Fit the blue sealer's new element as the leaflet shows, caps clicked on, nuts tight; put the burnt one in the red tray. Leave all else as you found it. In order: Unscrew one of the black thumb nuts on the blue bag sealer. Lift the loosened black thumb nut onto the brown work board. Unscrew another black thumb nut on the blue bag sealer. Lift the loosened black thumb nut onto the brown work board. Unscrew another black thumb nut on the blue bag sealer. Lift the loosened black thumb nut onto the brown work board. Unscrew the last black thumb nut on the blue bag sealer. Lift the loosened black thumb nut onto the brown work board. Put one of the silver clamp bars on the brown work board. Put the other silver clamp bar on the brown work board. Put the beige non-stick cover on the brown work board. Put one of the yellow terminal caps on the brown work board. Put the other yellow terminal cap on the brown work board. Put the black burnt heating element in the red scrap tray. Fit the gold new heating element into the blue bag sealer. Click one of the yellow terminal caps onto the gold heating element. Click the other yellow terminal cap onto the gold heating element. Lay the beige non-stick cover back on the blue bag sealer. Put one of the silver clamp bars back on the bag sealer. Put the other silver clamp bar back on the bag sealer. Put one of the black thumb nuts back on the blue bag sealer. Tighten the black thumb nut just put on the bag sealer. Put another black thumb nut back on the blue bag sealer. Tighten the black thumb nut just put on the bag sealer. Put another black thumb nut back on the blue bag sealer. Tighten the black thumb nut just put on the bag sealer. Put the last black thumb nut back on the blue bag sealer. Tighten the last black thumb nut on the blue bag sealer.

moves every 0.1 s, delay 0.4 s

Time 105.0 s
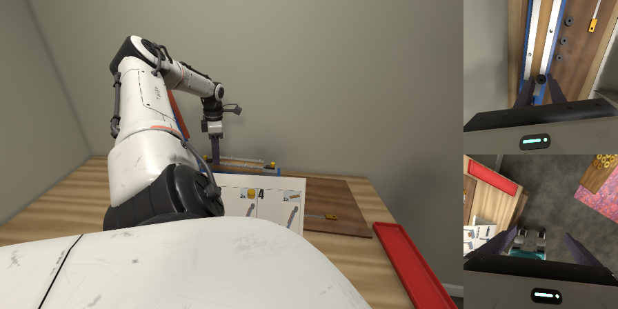C532 R594532227500600500519500402128e570498165 L484615419500600500516500401035e457519354 E580532

L500500500500555500500
L500500500500555500500
L500500499500556500500
L500500499500556500500
L500500500500556500500
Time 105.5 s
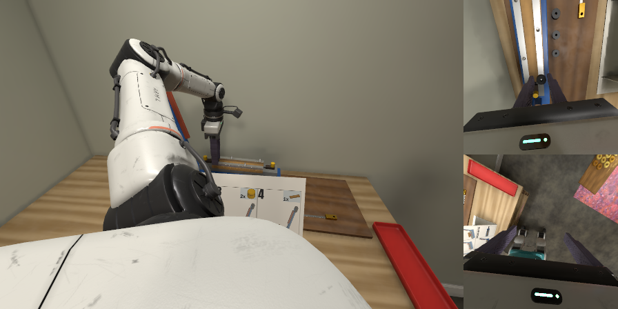C532 R594532227500600500519500402128e570498165 L484616419500600500480500402035e456521354 E580532

L500500500500556500500
L500500500500555501500
L500500500500555501500
L500500500500556500500
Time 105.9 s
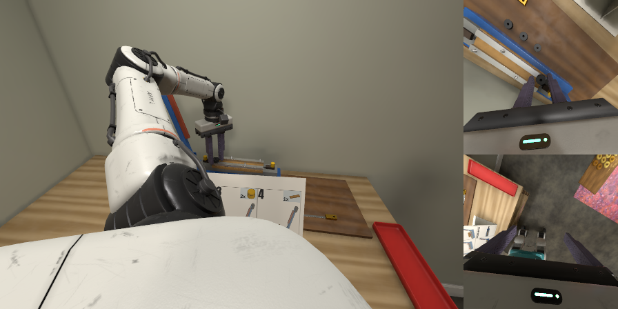C532 R594532227500600500519500402128e570498165 L484616418500600500413500451035e453524354 E580532

L500500500500556500500
L500500500500556500500
L500501500500556501500
L500500500500555501500
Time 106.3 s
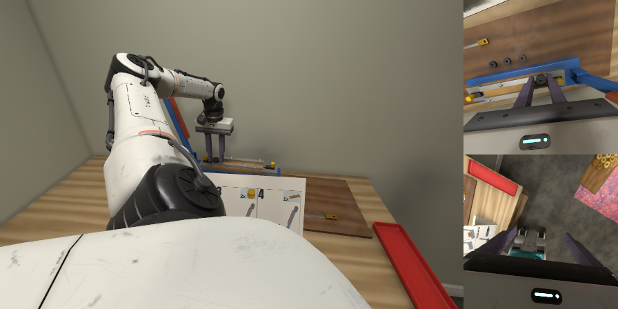C532 R594532227500600500519500402128e570498165 L484616418500600500406500533035e452526354 E580532

L500500500500555500500
L500500501500556500500
L500500500500556500500
L500500500500556500500
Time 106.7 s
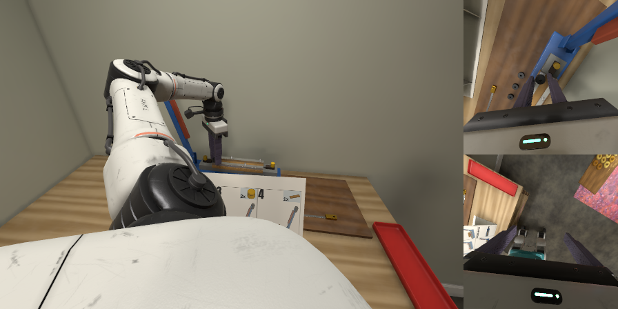C532 R594532227500600500519500402128e570498165 L484616418500600500464500593035e450529354 E580532

L500500500500556500500
L500500500500555500500
L500500500500551500478
L500500500500532500500
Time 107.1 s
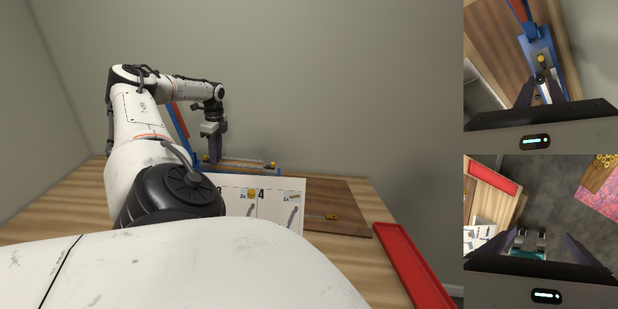C532 R594532227500600500519500402128e570498165 L484616418500600500546500589035e450531354 E580532

L500500500500511500500
hold
hold
hold
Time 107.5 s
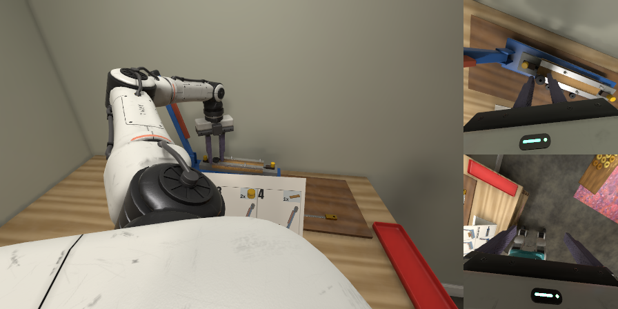C532 R594532227500600500519500402128e570498165 L484616418500600500597500526035e449532354 E580532

L500500500500496500500
L500500500500475500500
L500500500501453500500
L500500500501444500500
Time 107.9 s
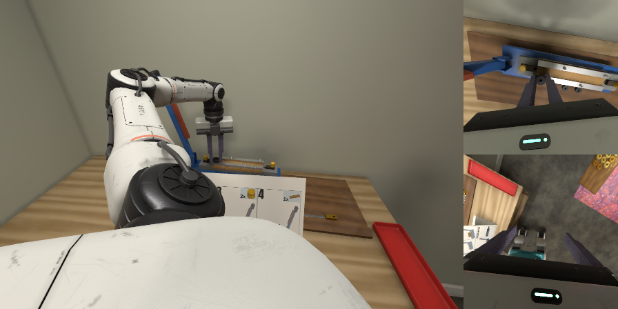C532 R594532227500600500519500402128e570498165 L484616418500600500599500516025e449532354 E580532

L500500500500442500500
L501500500500442499500
L501500501500442500500
L501500501500442500500
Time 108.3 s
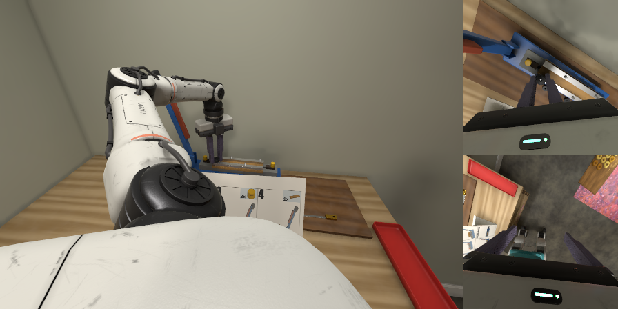C532 R594532227500600500519500402128e570498165 L484616418500600500580500560025e449532354 E580532

L501500501501442500500
L501500501501441500500
L501500501501441500500
L501500501501442500500
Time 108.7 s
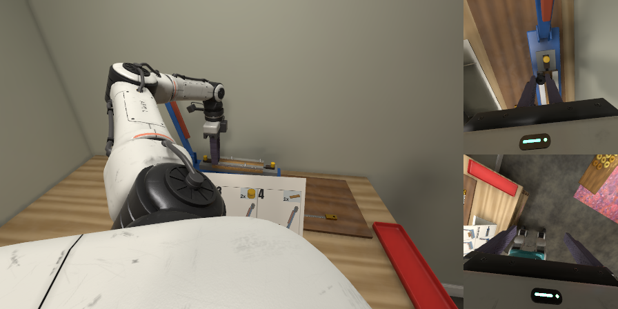C532 R594532227500600500519500402128e570498165 L484616418500600500504500600025e450530354 E580532

L501500502501442500500
L501500502501442500500
L500500502501442500500e505491500
L500500502501442500500
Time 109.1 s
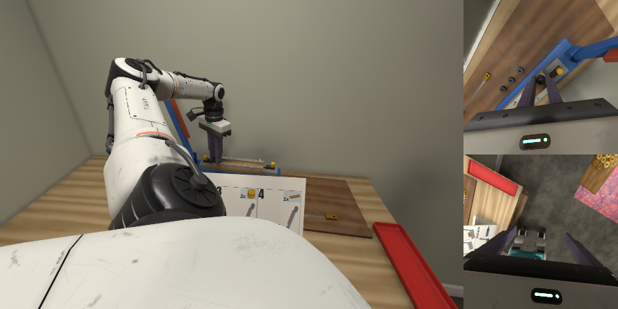C532 R594532227500600500519500402128e570498165 L484616418500600500424500565025e451528354 E580532

L500500502501441500500
L500500502500441500500
L500500502500442500500
L500499502500442501500
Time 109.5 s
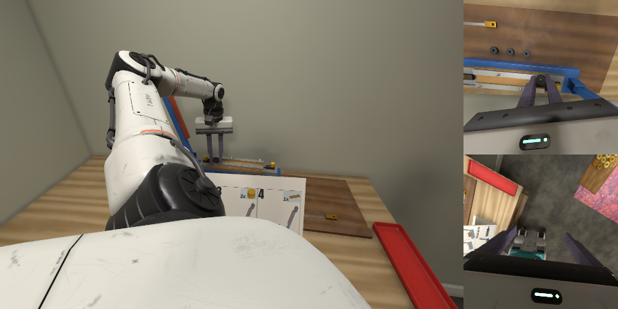C532 R594532227500600500519500402128e570498165 L484616418500600500404500471025e453524354 E580532

L500499501500441501500
L499499501500441500500
L499499501501446500510
L499499501501467500500
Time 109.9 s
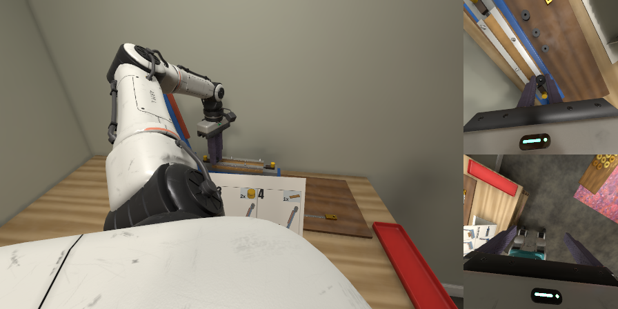C532 R594532227500600500519500402128e570498165 L484616418500600500453500412025e455522354 E580532

L500500501500489500500
hold
hold
hold
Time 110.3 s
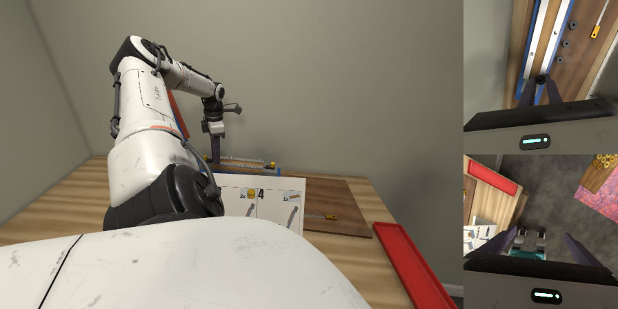C532 R594532227500600500519500402128e570498165 L484616418500600500532500405025e457519354 E580532

L500500499500504500500
L500500500500524500500
L500500500500545500500
L500500500500554500500
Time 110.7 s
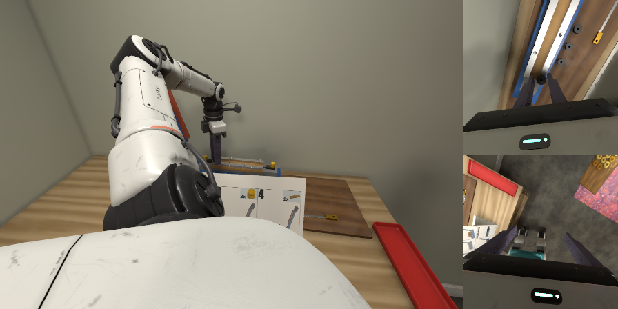C532 R594532227500600500519500402128e570498165 L484615419500600500536500407035e458519354 E580532

L500500500500555500500
L500500500500556500500
L499500500500556501500
L499500500500555501500
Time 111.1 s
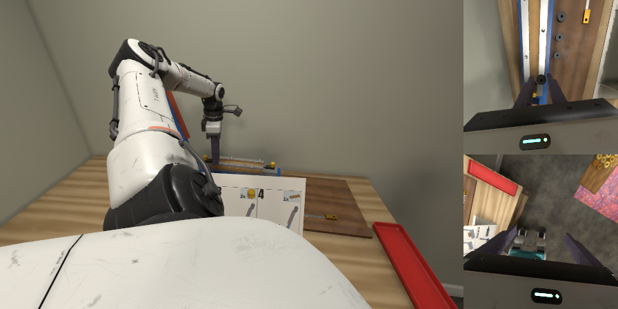C532 R594532227500600500519500402128e570498165 L484615419500600500480500402035e455521354 E580532

L500500499500555500500
L500500499500556500500
L500500500500556501500
L500501500500556501500
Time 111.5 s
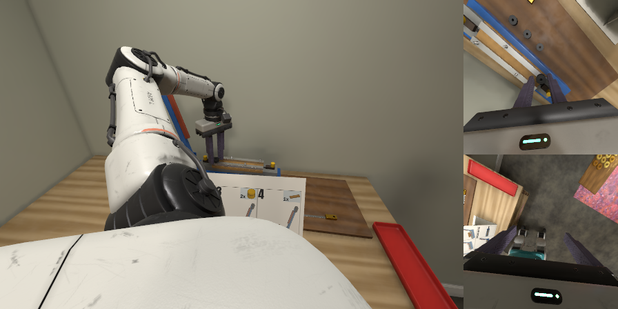C532 R594532227500600500519500402128e570498165 L484615419500600500418500442035e454523354 E580532

L500501500500556500500
L500500500500556500500
L500500501500555500500
L500500500500555501500
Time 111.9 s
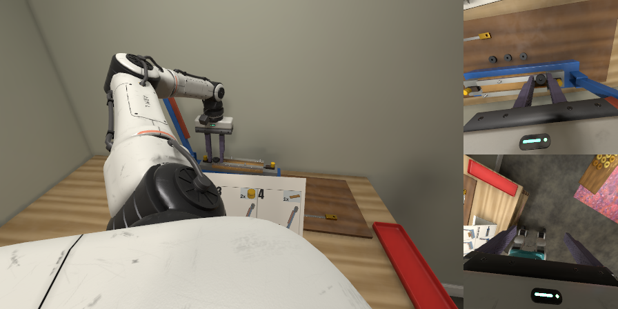C532 R594532227500600500519500402128e570498165 L484615418500600501403500524035e452526354 E580532

L500500500500556501500
L500500500500556500500
L500500500500556500500
L500500500500556500500
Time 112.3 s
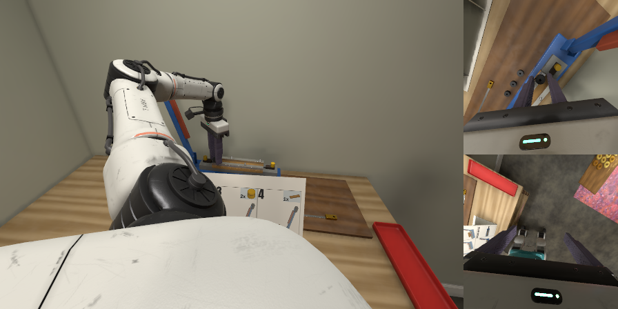C532 R594532227500600500519500402128e570498165 L484615419500600500464500593035e450529354 E580532

L500500500500556500500
L500500500500555500500
L500500500500551500478
L500500500500532500500
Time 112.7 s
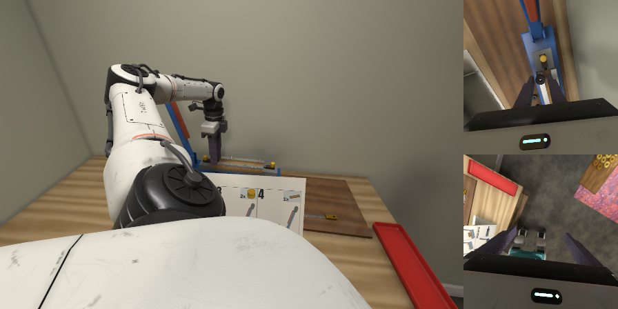C532 R594532227500600500519500402128e570498165 L484615418500600500538500593035e450530354 E580532

L500500500500511500500
hold
hold
hold
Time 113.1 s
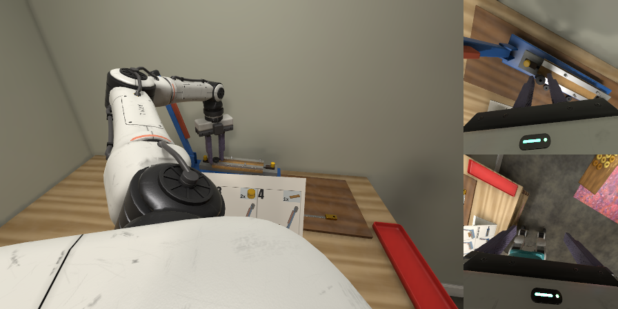C532 R594532227500600500519500402128e570498165 L484615418500600500593500537035e449532354 E580532

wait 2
L500500500500475500500
L500500500500450500500
L500500500500443500500
L501500500500442500500
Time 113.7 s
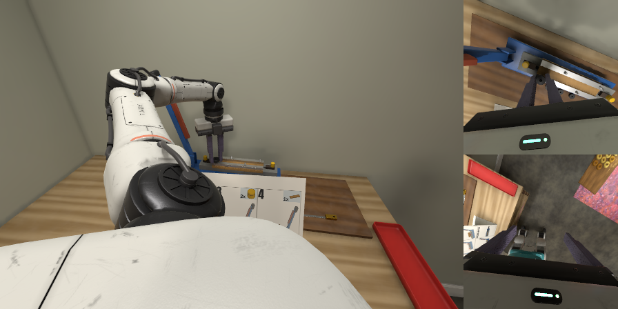C532 R594532227500600500519500402128e570498165 L484615418500600500593500536025e449532354 E580532

L501500501500442500500
L501500501500442500500
L501500501500442500500
L501500501500442500500
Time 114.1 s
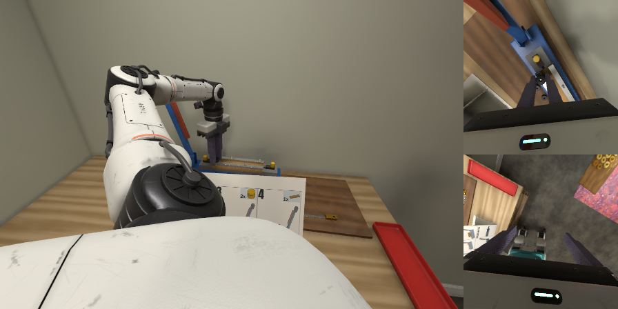C532 R594532227500600500519500402128e570498165 L484615418500600500548500588025e449531354 E580532

L501499501500441500500
L501499501500441500500e505491500
L501499501500442500500
L500499501500442500500
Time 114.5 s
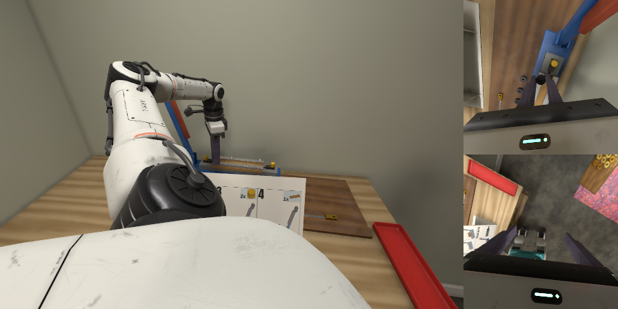C532 R594532227500600500519500402128e570498165 L484615418500600500452500588025e450529354 E580532

L500499502500441500500
L500499502500441500500
L500499502501442500500
L500499502501442500500
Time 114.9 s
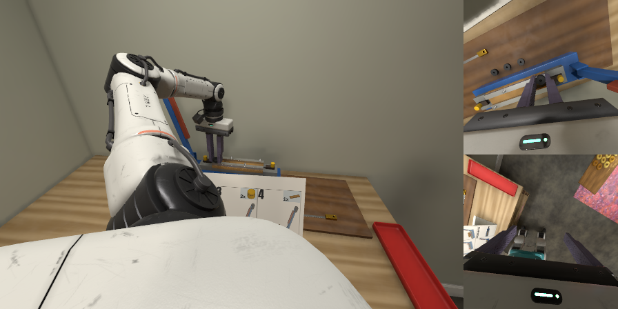C532 R594532227500600500519500402128e570498165 L484615418500600500404500528025e452526354 E580532

L500499502500442500500
L500499502500441500500
L500499501501441500500
L500499501501442500500
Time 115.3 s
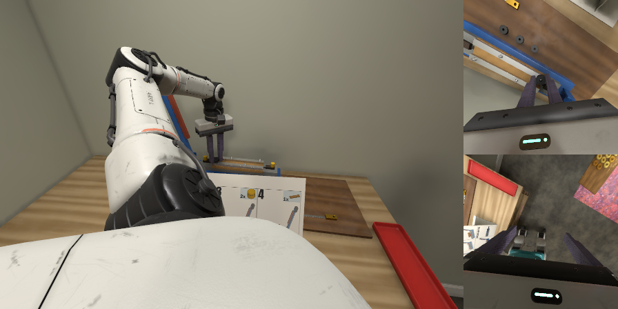C532 R594532227500600500519500402128e570498165 L484615418500600500418500443025e454524354 E580532

L499499501500442500500
L499498501500446500500
L500497501500466500500
L500497500
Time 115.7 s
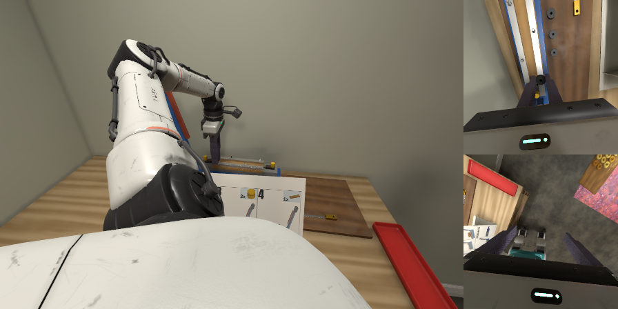C532 R594532227500600500519500402128e570498165 L484615418500600500494500400025e456521354 E580532

hold
hold
L500500500500500500500
hold
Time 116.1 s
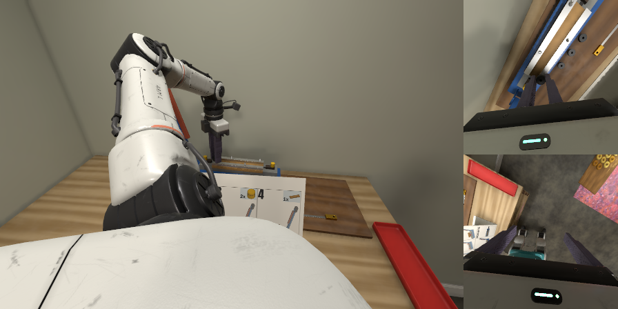C532 R594532227500600500519500402128e570498165 L484614418500600500555500416025e458518354 E580532

hold
L500493500500505500500
L500486498500512500500
L498487491500525500500
L497495485500538500500
L496508481500545500500
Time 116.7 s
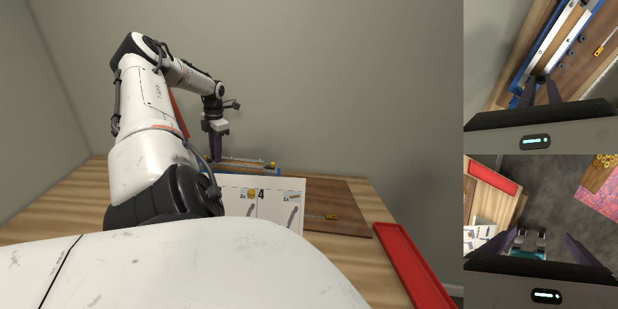C532 R594532227500600500519500402128e570498165 L484614418500600500554500416025e458518354 E580532

L496519480499548500500
L497525482499550500500
L497528484499550501500
L498530488500550500500
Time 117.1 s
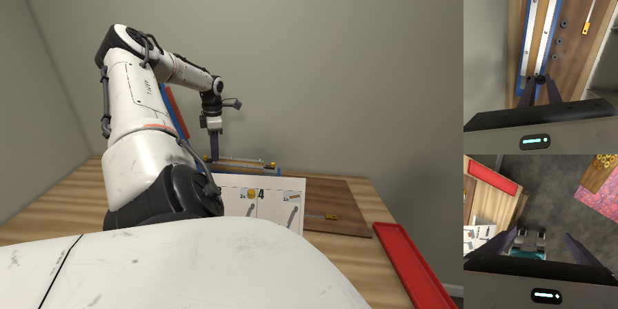C532 R594532227500600500519500402128e570498165 L483610414500600501511501401025e454515351 E580532

L499531492500549500500
L499530496500548500500
L499529499500546500500
L500524499500538500500
